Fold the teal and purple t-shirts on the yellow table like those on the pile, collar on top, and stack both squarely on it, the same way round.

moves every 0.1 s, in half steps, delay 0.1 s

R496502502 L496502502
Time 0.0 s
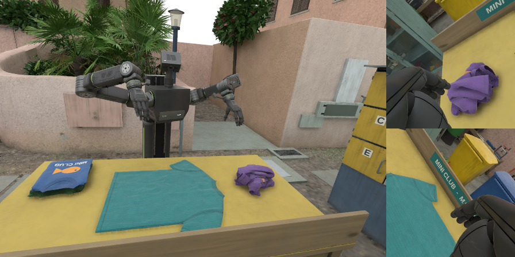C520 R451560447500600500558500419081t513490603i518589604m503590605r489590602l476588586e365542490 L560573495501600500442501581081t513510603i518411604m503410605r489410602l476412586e570526586

B500499495
B499495483
L494500501 B498490467
B497486451
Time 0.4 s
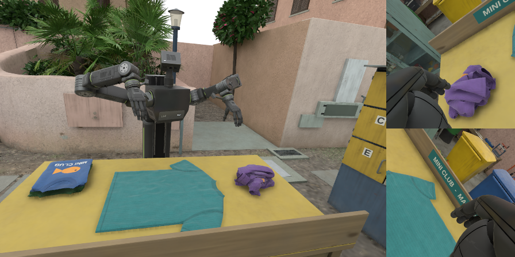C520 R444559446499600500554500416081t513490603i518589604m503590605r489590602l476588586e359542493 L555574489500600499446500584081t513510603i518411604m503410605r489410602l476412586e568526580

B496483439
B495480431
B494479428
B494478428
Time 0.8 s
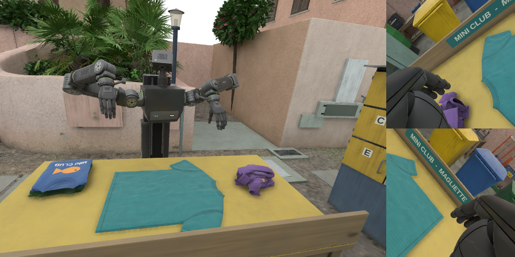C520 R408559448501600500538499407081t513490603i518589604m503590605r489590602l476588586e337541509 L525572469501600499463501593081t513510603i518411604m503410605r489410602l476412586e558526556

B494480433
B496484445
B498489459
B499494476
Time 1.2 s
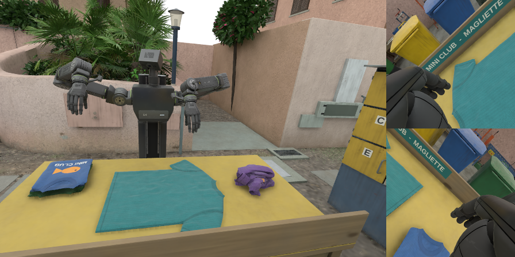C520 R379560454500600500522500402081t513490603i518589604m503590605r489590602l476588586e320538525 L499573455500600500478500598081t513510603i518411604m503410605r489410602l476412586e545528536

hold
hold
hold
hold
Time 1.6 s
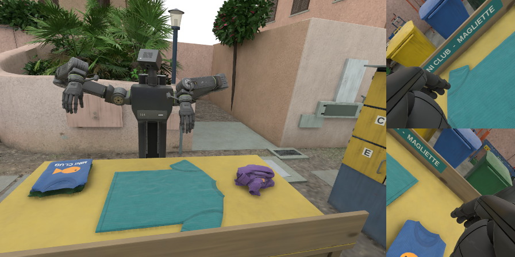C520 R377559455500600500520500402081t513490603i518589604m503590605r489590602l476588586e319538527 L497573455500600500480500598081t513510603i518411604m503410605r489410602l476412586e543528534

hold
hold
hold
hold
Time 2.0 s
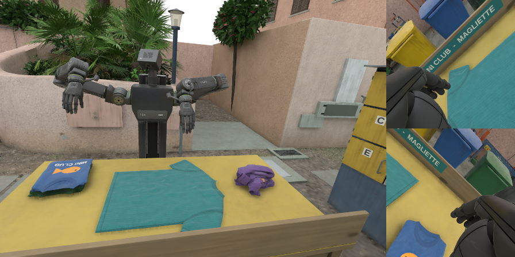C520 R377560455500600500520500402081t513490603i518589604m503590605r489590602l476588586e319538527 L496573455500600500480500598081t513510603i518411604m503410605r489410602l476412586e543527534

hold
R513518500t500504501i500496501m500496500r500496500l500497502 L503516513t500496501i500504501m500504500r500505500l500503502
R527538499t500510501i500490501m500490500r500490500l500493504e507502482 L504530524t500490501i500510501m500510500r500510500l500507504
R541560498t500511501i500487501m500488500r500488500l500491504e509512471 L505546535t500489501i500513501m500512500r500512500l500509504
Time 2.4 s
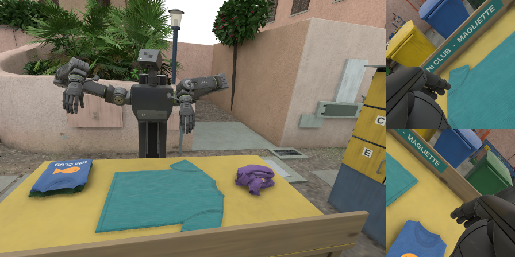C520 R378561455500600500520500402081t513492604i518587605m503588605r490588602l476586587e319538527 L496574455500600500480500598081t513508604i518413605m503412605r490413602l476414587e544528534

R551572495t500512500i500488500m500488500r500488500l501490504e514510465 L507556542t500488500i500512500m500512500r500512500l501510504
R556584495t500511500i500489500m500488500r500488500l501491503 L509566549t500489500i500511500m500512500r500512500l501509503
R562590494t500512500i500490500m500488500r500488500l500491502 L511572553t500488500i500510500m500512500r500512500l500509502
R568598494t500507500i500497500m500498500r500494500e527500452 L510578557t500493500i500503500m500502500r500506500
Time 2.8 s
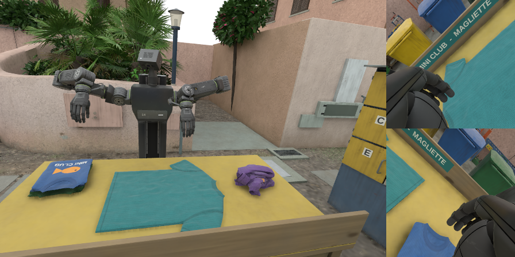C520 R386574453500600500520500402049t513508605i518569606m503570605r490570602l477573592e321540521 L498584463500600499480501598049t513492605i518431606m503430605r490430602l477427592e548532538

R572604492t501521497i500490499m500495499r500496500l500495500e533506441 L510582560t501479497i500510499m500505499r500504500l500505500
R574608491t500502500i500498500m500497500e540512432 L510586563t500498500i500502500m500503500
R574610491t501513498i500491499m500493499e543508432 L510586563t501487498i500509499m500507499
R576610493498498499500t499493501i500502500m500499500 L510586563502498501500t499507501i500498500m500501500
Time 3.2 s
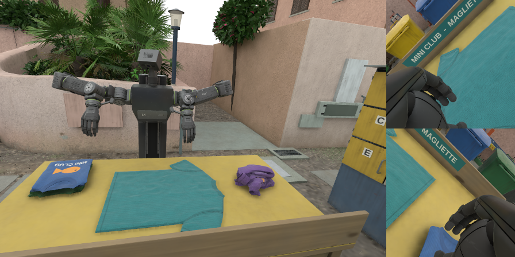C520 R396588452499600500520500402033t513519604i518564605m503566605r490566602l477568592e325540514 L499595471500600499480501598033t513481604i518436605m503434605r490434602l477432592e552536540

R574610491 L510584563
R573606493 L510584563e520536519
R569602492t500496500 L508580559t500504500
R565596494 L507574555
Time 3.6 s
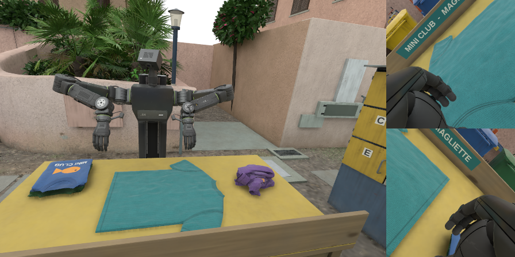C520 R408605450499600500521500402038t512514605i518565605m503566605r490566602l477568592e333542503 L501609480500600500479500598038t512486605i518435605m503434605r490434602l477432592e556543544

R560588493 L506570552
R552578494 L506562546
R544566494e550518461 L507552539
R528546497 L504536527
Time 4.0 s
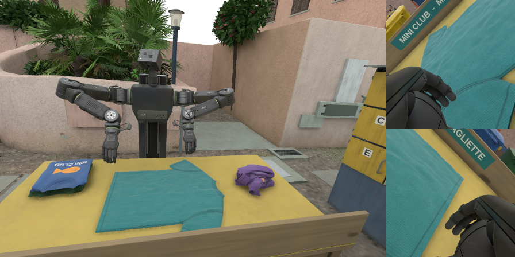C520 R418619449500600500521500402040t512513604i518565605m503566605r490566602l477568592e345547492 L502620489500600500479500598040t513487604i518435605m503434605r490434602l477432592e559550547

R516526500
hold
hold
hold
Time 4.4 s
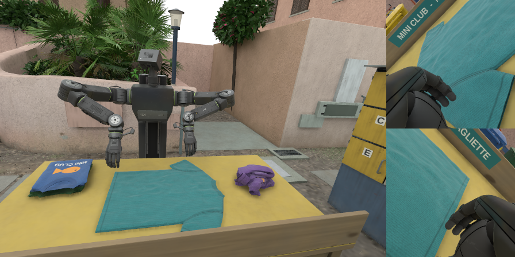C520 R420622449500600500521500402040t512513604i518565605m503566605r490566602l477568592e348548490 L502622490500600500479500598040t513487604i518435605m503434605r490434602l477432592e560552547

hold
hold
hold
L497504503
R497502503
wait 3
R499516502 L500516503
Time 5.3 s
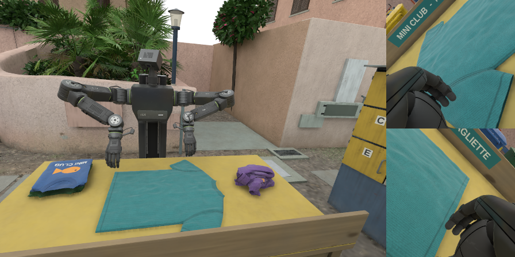C520 R420622449500600500521500402040t512513604i518565605m503566605r490566602l477568592e348548490 L502623490500600500479500598040t513487604i518435605m503434605r490434602l477432592e560552547

R500532500 L500532503e501520496
R500550500 L499550502e500532490
R500560500 L499558502
R502562501 L499560502
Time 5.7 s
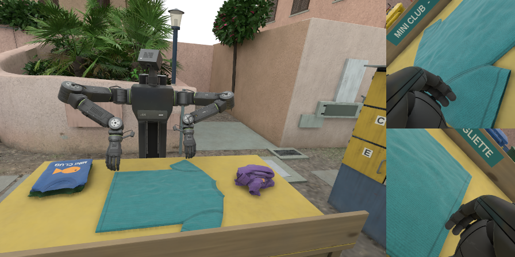C520 R420628448500600500521500402040t512513604i518565605m503566605r490566602l477568592e349551489 L502629490500600500479500598040t513487604i518435605m503434605r490434602l477432592e560556545

R500556503 L497554503
R500538503501500498500 L499538502
R499522502
hold
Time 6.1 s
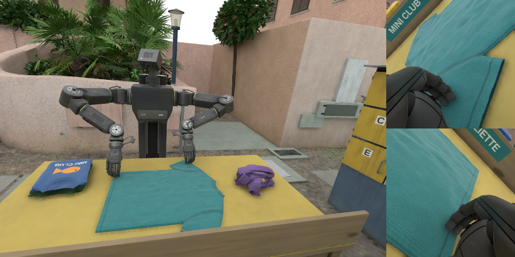C520 R420635448500600500521500402040t512513604i518565605m503566605r490566602l477568592e350555488 L502635490500600500479500598040t513487604i518435605m503434605r490434602l477432592e559560544

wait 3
L499502502
R499504502 L500504503
R499506502 L500506503
R499508502 L500508503
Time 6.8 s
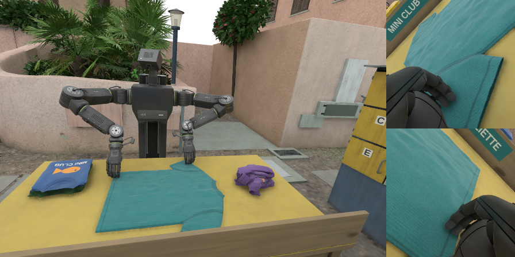C520 R420636448500600500521500402040t512513604i518565605m503566605r490566602l477568592e350556487 L502636490500600500479500598040t513487604i518435605m503434605r490434602l477432592e559560544

R500510503 L499508502
R500510503 L499508502
R500510503 L499508502
R499510502 L499508502
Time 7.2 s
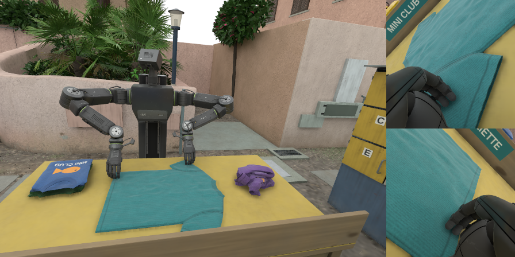C520 R420637449500600500521500402040t512513604i518565605m503566605r490566602l477568592e350557487 L502637490500600500479500598040t513487604i518435605m503434605r490434602l477432592e559561543

Rm500500501 L499508502
R499508502 L499508502
L499508502
hold
Rm500500501 Lm500501501
Ri500501501
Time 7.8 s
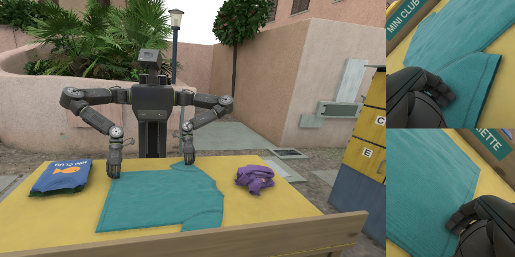C520 R420637448501600500521500402039t512513604i517565605m503565605r490566602l477568592e351557487 L502637490500600499479501598040t512487604i517435605m503434605r490434602l477432592e559561543

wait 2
R500508500500500500500t500505500i500495500m500495500r500495500l500496500 L500508500500500500500t500495500i500505500m500505500r500505500l500504500
R501508498497500500500i500494500 L501508498498500499500
R500508497i500493499m500495500r500495500l500496500 L501508496m500505500r500505500l500504500
R500508497t500504500i500493499m500495500r500495500l500496500 L501506496t500496500i500504500m500505500r500505500l500504500
R501506496t500504500i500494500m500495500r500495500l500496500 L501506496t500496500i500504500m500505500r500505500l500504500
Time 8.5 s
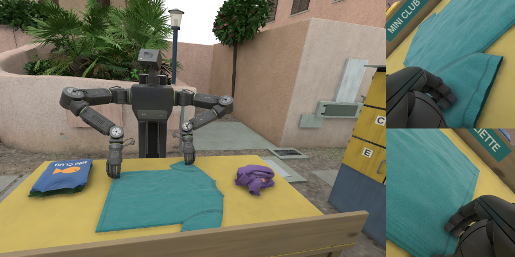C520 R420637448501600498521498402032t512517604i517561606m503561605r490562602l477564592e351557487 L502637490500600499479501598034t512485604i517439605m503439605r490438602l477436592e559561543

R501508493m500495500r500495500l500496500 L502506494i500504500m500505500r500505500l500504500
R501508493t500504500i500495500m500495500r500494500l500496500 L501506493t501495500i500504500m500505500r500505500l500504500
R499508494t500504500i500494500m500495500r500495500l500495500 L501506493i500504500m500505500r500505500l500505500
R501508496t500505500i500495500m500496500r500494500l500495500 L501506493t501495500i500504500m500505500r500505500l500505500
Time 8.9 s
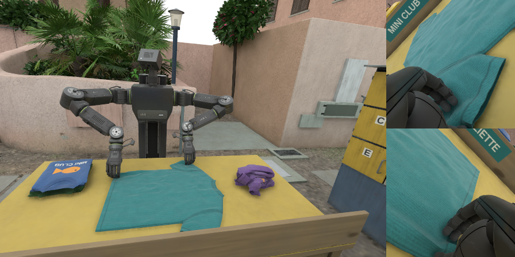C520 R420637447501600498521498402022t512520605i517553605m503555605r490554602l477559592e351557487 L502637489501600499479501598026t512482604i517444605m503444605r490445602l477441592e558561542

R499508494t500505500i500495500m500496500r500494500l500495500 L502506494t500495500i500504500m500505500r500505500l500505500
R499508494t500505500i500494500m500496500r500494500l500494500 L502508494t500495500i500504500m500505500r500505500l500506500
R499508494t500505500i500494500m500496500r500494500l500494500 L502508494t500494500i500504500m500505500r500505500l500506500
R499508494t500506500i500494500m500496501r500494500l500494500 L502506494t500494500i500504500m500505500r500506500l500506500
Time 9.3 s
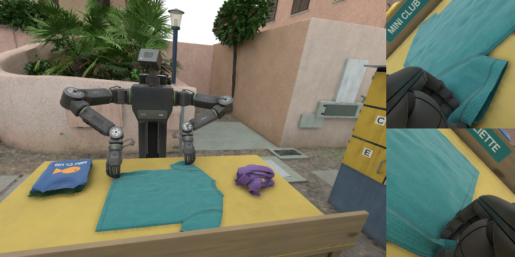C520 R421637446501600498521498402013t512524605i517549606m503550605r490548603l477553592e352557487 L502637488501600499479501598018t512479605i517448605m503449605r490451602l477447592e558561542

R499508494t500506500i500493499m500496500r500494500l500494500 L502506494t500494500i500504500m500505500r500506500l500506500
R501508496t500506500i500493498m500495500r500494500l500494500 L502506494t501493500i500504500m500505500r500506500l500506500
R500508497t500507499m500495500r500495499l500494500 Lt501493500i500504500m500505500r500506500l500506500
Rt501503499m500495500l501494500 Lt500493500i500504501m500505500l501506500
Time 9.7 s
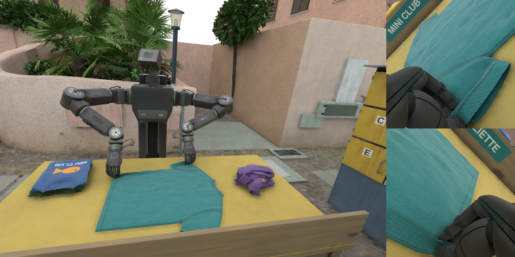C520 R421637445501600498521498402003t512528605i518541605m503545605r489540603l476545592e352557486 L503637487501600499479501598006t512473605i517454605m503455605r489458603l476455592e558561542

Rt501503499m500494500 L500508500t500493499i500504500m500505500
Rt501506499i500499500m500499499 Lt500492499i500505499m500505499
Rt503523492i499492496m501496497 Lt500495499i500505499m500503499
Rt505538480i498483491m501492494 L499506502t502478492i499510496m501505497
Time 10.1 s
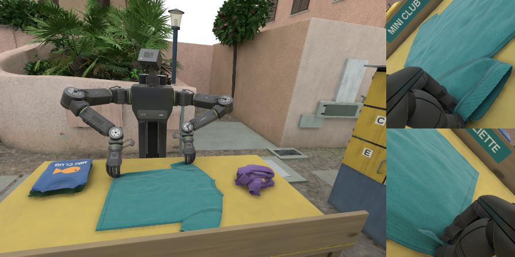C520 R421637444501600498521498402002t512527605i518541605m503542606r489538602l477540592e352557486 L503637486501600499479501598000t512470606i517457606m503459606r490462603l477460592e558561542

Rt508546469i497476486m501487492 Lt505463480i498519491m502510494
Lt508453467i497525485m502515491
Li498525485
L500506500
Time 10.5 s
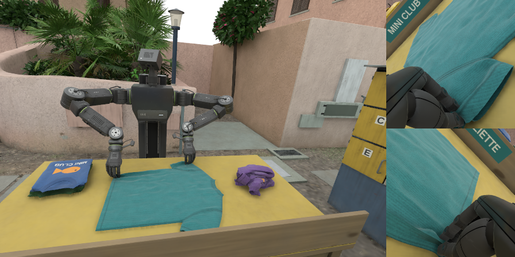C520 R421637444501600498521498402000t512530605i518542605m504543605r489538602l477540592e352557486 L503637486501600499479501598000t512468605i518458606m502461605r490462603l477460592e558561542

Ri497475485
Lt508455468
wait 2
R499502502 L501494498
R498498499 L501482496
R498492499 L502468491
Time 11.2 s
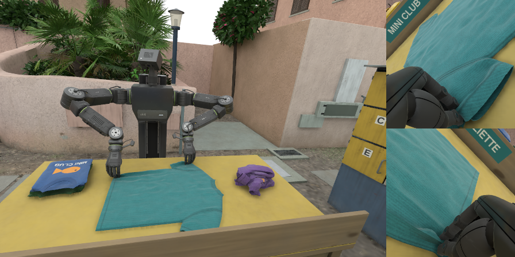C520 R421637444501600498521498402000t512531605i518542605m504543605r489538602l477540592e352557486 L503637486501600499479501598000t513467605i518456606m503460605r490462603l477460592e558561542

R498488499502500501500 L502458488
R498484499 L503452484
R498482496504498501500 L502450478502500501500
R499482494 L506448471503500503500
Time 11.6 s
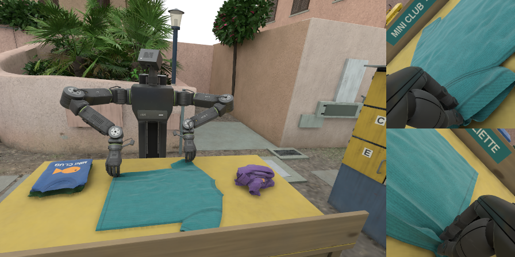C520 R421635444500600499521499402000t512531605i518542605m504544605r489538602l477540592e352555487 L503630484501600499479501598000t513466605i518456606m503460606r490462603l477460592e559557543

R499482492507500501500 L507448464506500502500e493458496
R500482490507500501500 L509448458507500501500
R503482487509500502500 L510448451509500502500
R503484487509500502500 L511452446509500502500
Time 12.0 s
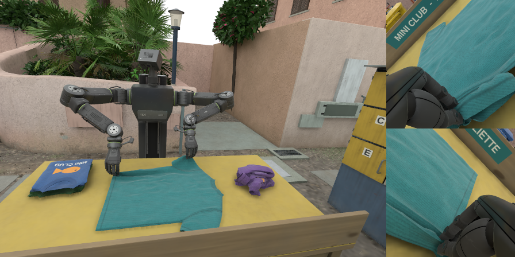C520 R421632443500600502521502402000t512531605i518542605m504543605r489538602l477540592e352554487 L504623479500600502479498598000t513466605i518456606m503460606r490462603l477460592e558553543

R504486485509500502500 L512458442509500502500
R503488484509500502500 L513464441509500502500
R503490484510500503500 L511470439509500502500
R503492484510500503500 L510476441509500502500
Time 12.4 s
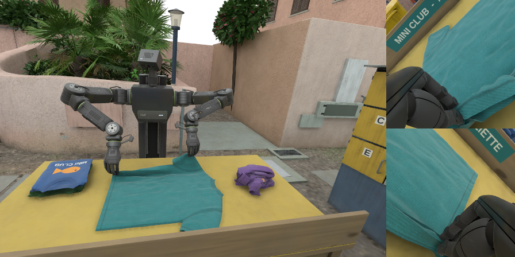C520 R421630440499600507521507403000t512531605i518542605m504543605r489538602l477540592e354551486 L506616470498600507479493598000t513466605i518456606m503460606r490462603l477460592e555548540

R504494485510500503500 L512480442509500502500e474480466
R504494485509500502500m500486492 L512484445509500502500
R503494487507500501500 L512486448509500502500
R502496488507500501500 L511492452
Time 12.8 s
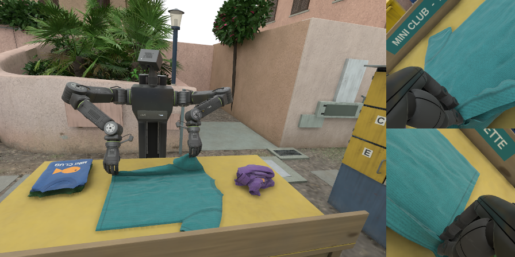C520 R422628438497599513521513403000t512531605i518542605m504544605r489538602l477540592e356550485 L508612461497599512479487597000t513466605i518456606m503460606r490462603l477460592e552546535

R503498490507500501500 L509494458504500501500
L504498473
hold
hold
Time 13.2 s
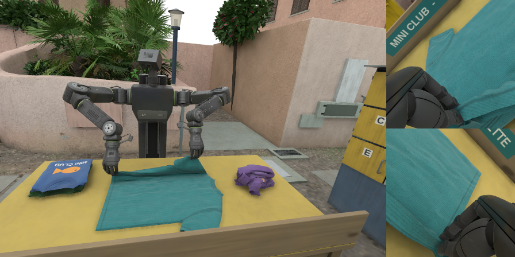C520 R422628436496599517521517404000t512531605i518542605m504544605r489538602l477540592e358550485 L510610454496599516479484597000t513466605i518456606m503460606r490462603l477460592e549546531

L500500500500500500500
hold
R499502502
hold
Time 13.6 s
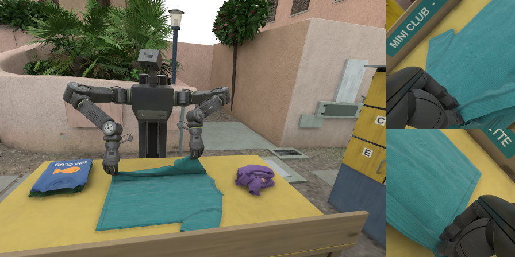C520 R422628436496598517521517404000t512531605i518542605m504544605r489538602l477540592e358550485 L510610453496599516479484596000t513466605i518456606m503460606r490462603l477460592e548546530

hold
hold
R500502497502500501500 L502506491503500500500
R501504493504500501500 L505510478504500501500
R502504488507500501500 L508516465507500501500
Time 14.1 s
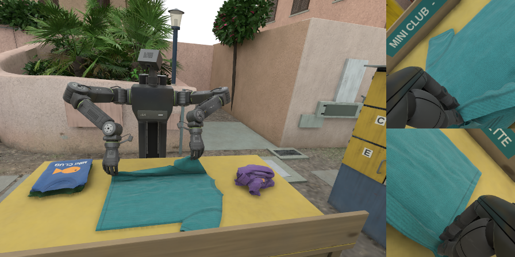C520 R422628435496598517521518404000t512531605i518542605m504544605r489538602l477540592e358550485 L510611453496599517479483596000t513466605i518456606m503460606r490462603l477460592e548546530

R503506487509500502500 L509518455509500502500
R503508484510500503500 L511524449512500502500
R503508484510500503500 L511528446512500502500
R503510484512500502500 L512534445512500502500e453520451
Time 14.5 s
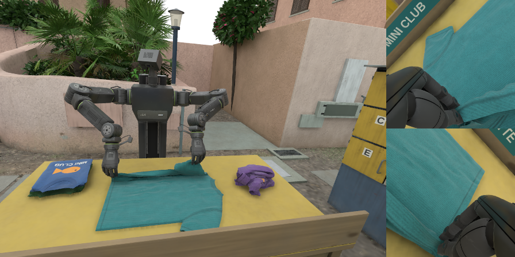C520 R423629433495597522521523405000t512531605i518542605m504544605r489538602l477540592e361551484 L511614446495597522480477595000t513466605i518456606m503460606r490462603l477460592e544548525

R503510484513500503500 L512536445512498502500e448526450
R503514484513500503500 L512540448512500502500
R501516486515500504500 L510544451509500502500
R503516487513500503500 L508548452509500502500
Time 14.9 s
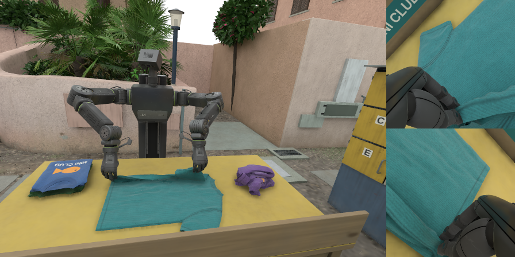C520 R423630430493595530520531407000t512531605i518542605m504544605r489538602l477540592e365554482 L514620436494595530480469593000t513466605i518456606m503460606r490462603l477460592e535554515

R503518490513500503500 L509552455509500502500
R503516490513500503500 L506552461509500502500
R502518491513500503500 L507550467507500501500
R501516493512500502500 L506546474506500499500
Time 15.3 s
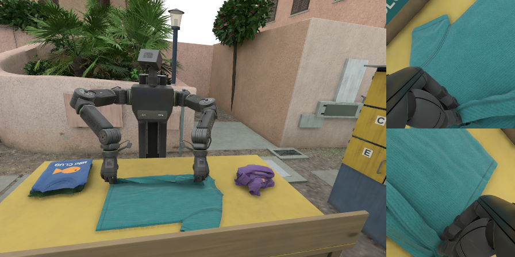C520 R424633429492593536520537409000t512531605i518542605m504543605r489538602l477540592e368556481 L515627430493594534480465592000t513466605i518456606m503460606r490462603l477460592e528561510

R501514496509500502500 L505540478504500501500
R501510498 L503528487
hold
hold
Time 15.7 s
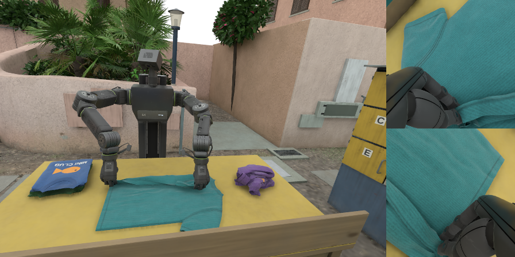C520 R424634428491591541519542411000t512531605i518542605m504543605r489538602l477540592e371559480 L516633426492593537481462590000t513466605i518456606m503460606r490462603l477460592e519568505

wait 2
L499502504
hold
Rt507543471 Lt507457470m502513492
R499500502498500499500t505533482i498485492m500494496r499506501l498506501 L500500503498500499500t504468481i498517491m501505495r499494501l498494501
R500500500494500498500t501507496i500506500m499508499r499513501l497516501 L500500503494500498500t501495496i500496499m500490499r499486501l497484501
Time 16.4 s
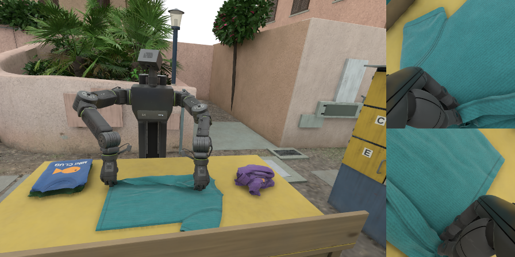C520 R424635428491591541519542411000t512531605i518542605m504543605r489538602l477540592e372559480 L516633426492593537481462591000t513466605i518456606m503460606r489462603l477460592e518569505

R501500498490500497500t500487500i500518500m499514500r499522501l499521500 L500500500491500498500t500516500i499488499m500481500r500479500l499479500
R500500497487500497500t500483500i499519500m499515499r500516500e497486500 L501500498487500497500t500520500i499482499m501483500r500485499
R501500496484500497500t500479501i499518499m499514500r501509499 L501500496487500497500t500522501i499482499m501484500r501492499
R501498496483500496500t500491500i500508499m500507500r501506499l502506499 L501500496484498497500t500510500i500491500m500493500r501494499l501494499
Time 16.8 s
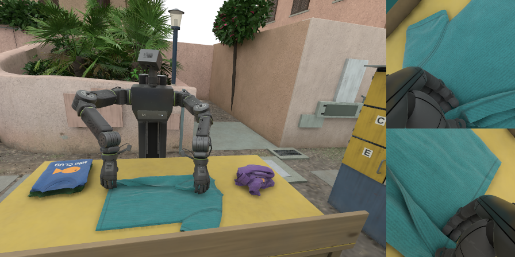C520 R424634427492593535520536409030t513518604i518561605m503560605r489559602l476561592e371557480 L516633425494595531480468593030t513482604i517439605m504441605r489442602l476439592e521568506

R501500496481500495500t500498500i500502500l501504499 L500500497484498497500t500502500l501496499
R501498496481500495500i500498500 L500500497484500497500r500496500
R501500496483500496500 L500500497484500497500i500501500
R503500497483500496500t500501500i500499500 L501500496487500497500
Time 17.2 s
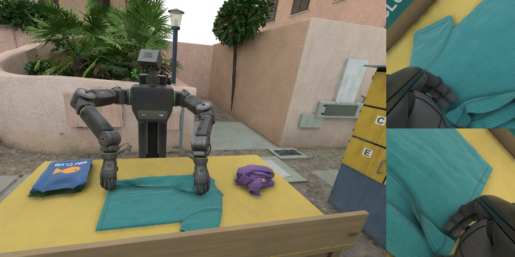C520 R424634425495596526521526406035t513516604i517562605m503563605r489563602l477565592e369555481 L516633424495597523479476595035t513484604i517437605m503437605r490437602l477435591e525566508

R503500497484500497500 L501500496487500497500
R501500498487500497500 L500502497488500498500e504488501
hold
hold
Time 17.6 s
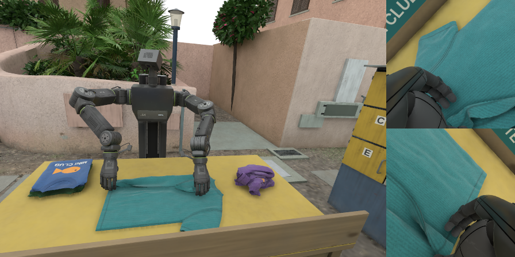C520 R425634424496598519521519404034t513516604i518562605m504563605r489563602l477565591e367554481 L516633422496598517479482596034t513484604i517437605m503437605r489437602l477435591e526565509

hold
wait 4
L499498504
hold
hold
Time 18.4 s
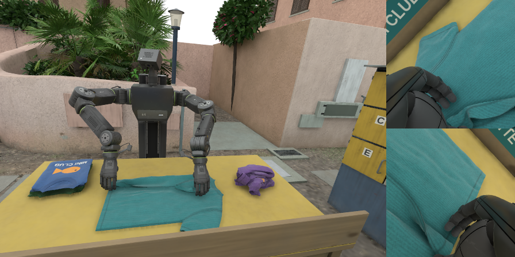C520 R425634424496598518521518404034t513516604i518562605m504563605r489563602l477565591e367554481 L516633423496599517479483596034t513484604i517437605m503437605r489437602l477435591e526564509

hold
R500500503496500499500 L500500503498500499500
R500502503494500498500 L500502503496500499500
R500502503491500498500 L500502503491500498500
R499502502488500498500e487508503 L500504503488500498500
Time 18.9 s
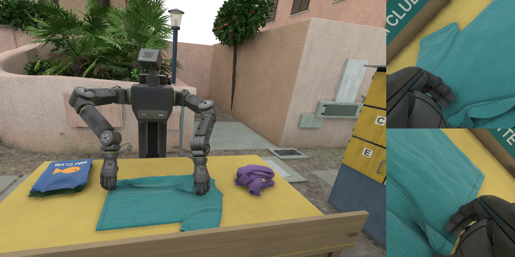C520 R425634424497599517521517404034t513516604i518562605m504563605r489563602l477565591e367554481 L516633423497599516479483596034t513484604i517437605m503437605r489437602l477435591e527564509

R499502502487500497500 L500504503487500497500
R500502500487502497500e485516503 L500504500487500497500
R498502499485502496500 L500504500487500497500
R500502497484502497500 L501504498487500497500
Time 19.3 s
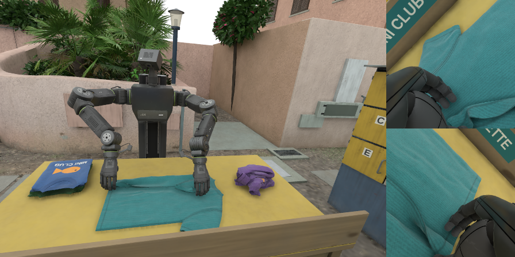C520 R425634424498599510521511403034t513516604i518562605m504563605r489563602l477565591e365556482 L516634422498599510479490597034t513484604i517437605m503437605r489437602l477435591e529563510

R501502496484500497500 L501504496485500496500
R499502494483500496500 L502504494484500497500
R499502492483500496500 L501502493483500496500
R500502490483500496500 L502502491483502496500
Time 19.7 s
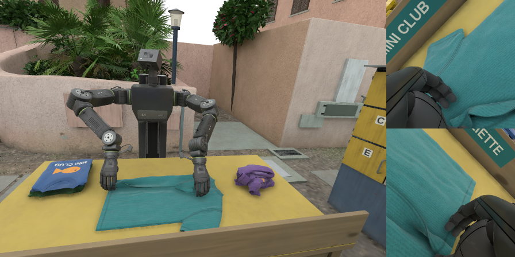C520 R425634423500600502521502402034t513516604i518562605m504563605r489563602l477565591e363557482 L517634421500600502478498598034t513484604i517437605m503437605r489437602l477435591e530563511

R503502484484500497500 L501502486484502497500
R505502475484500497500 L505502478486500499500
R508502462487500497500 L507502467487500497500
R511502455487500497500 L508502460487500497500
